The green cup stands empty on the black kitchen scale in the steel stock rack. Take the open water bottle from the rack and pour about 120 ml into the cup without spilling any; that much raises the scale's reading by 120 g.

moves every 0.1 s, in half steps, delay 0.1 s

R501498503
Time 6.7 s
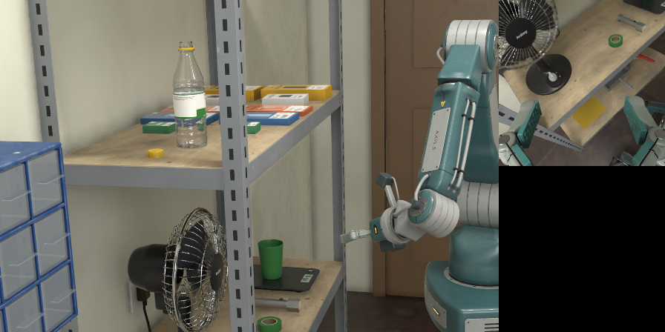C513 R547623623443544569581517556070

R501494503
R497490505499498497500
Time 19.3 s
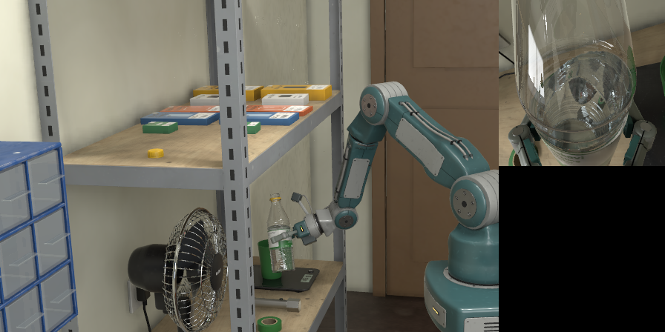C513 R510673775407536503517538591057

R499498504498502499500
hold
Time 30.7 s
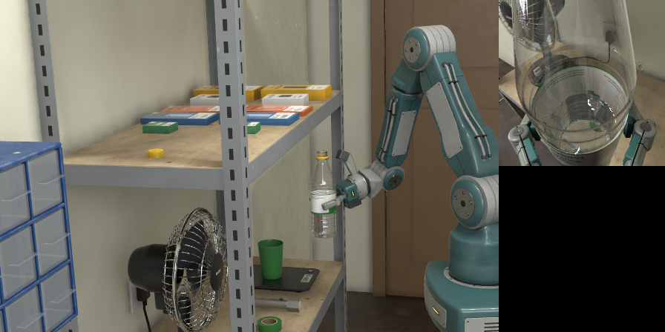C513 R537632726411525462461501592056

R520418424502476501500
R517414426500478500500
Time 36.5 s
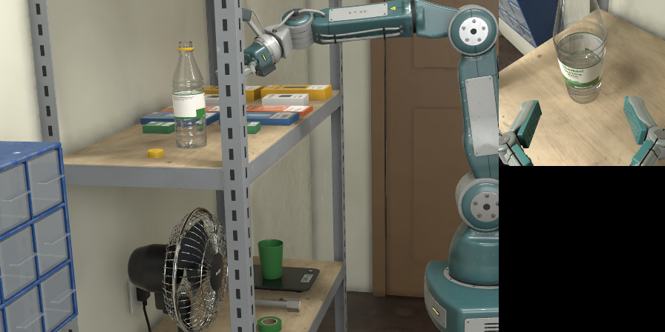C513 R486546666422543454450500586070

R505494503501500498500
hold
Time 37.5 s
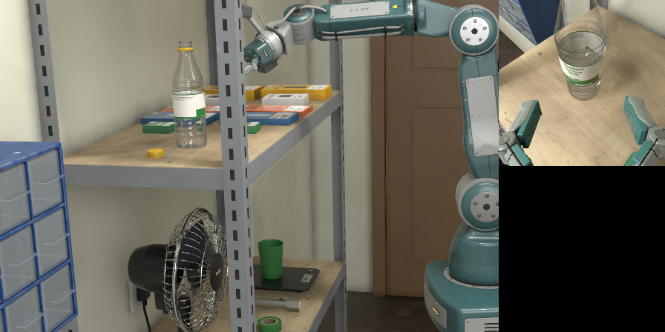C513 R487545666423545455450500586070

hold
hold
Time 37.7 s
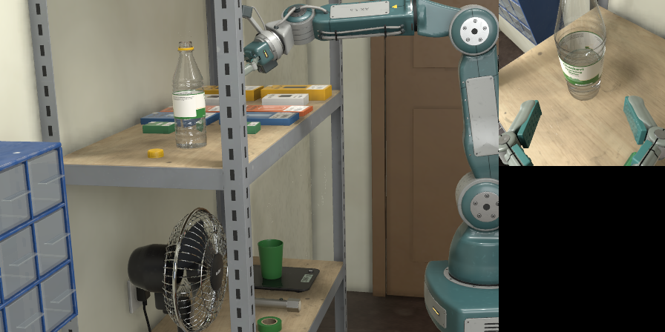C513 R487545666423545455450500586070

hold
hold
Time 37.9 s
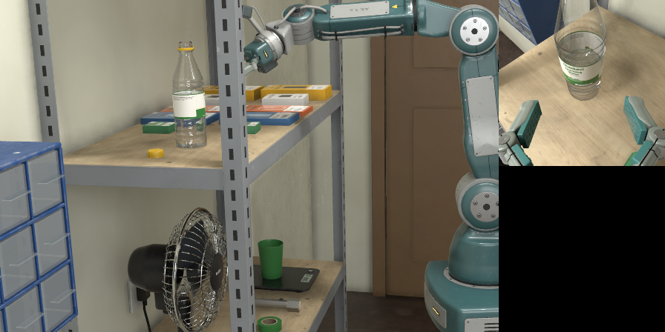C513 R487545666423545455450500586070

hold
hold
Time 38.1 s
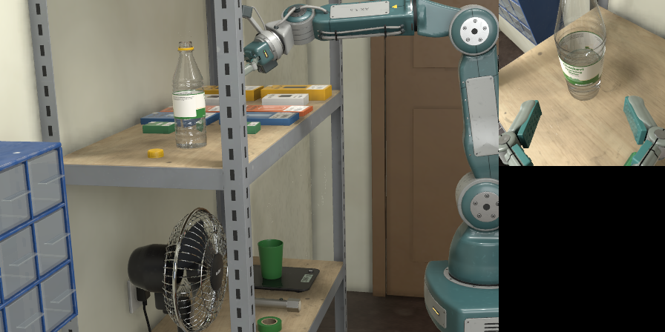C513 R487545666423545455450500586070

hold
hold
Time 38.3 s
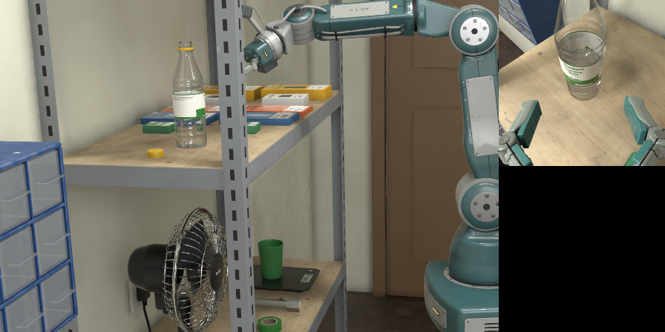C513 R487545666423545455450500586070

hold
hold
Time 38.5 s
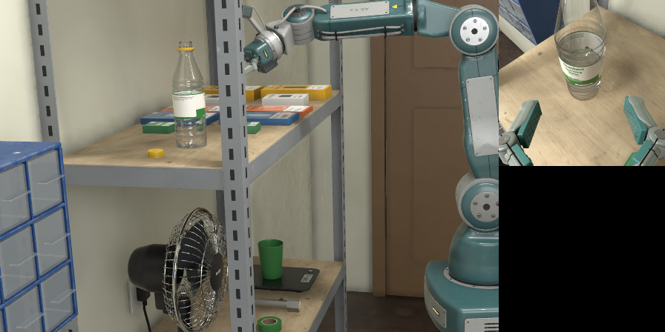C513 R487545666423545455450500586070

hold
hold
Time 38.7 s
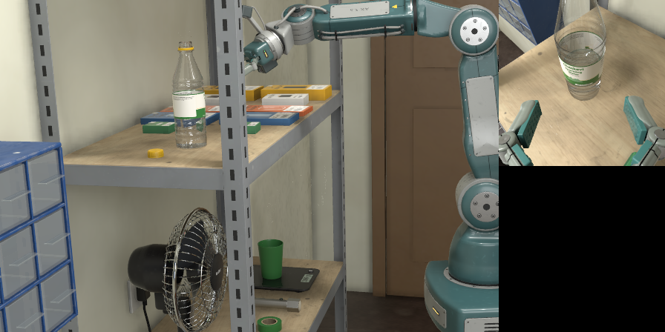C513 R487545666423545455450500586070

done
